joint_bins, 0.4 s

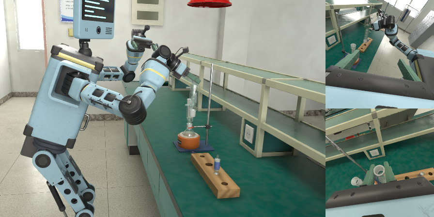R joints 90 44 -34 110 -137 93 40, 607 -298 394, 84 -1 -55, -2 -100 -2, 25. L joints 99 33 -26 111 107 -79 8, 416 76 515, 12 -92 -38, -97 -19 15, 110. Torso joints 455. Base. Camera 173 -1636 592, 20 95 -24, 98 -19 3

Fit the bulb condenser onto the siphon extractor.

162 93 119 113 139 142 122 38 128 128 128 128 128 128 128 255 128 128 128 128
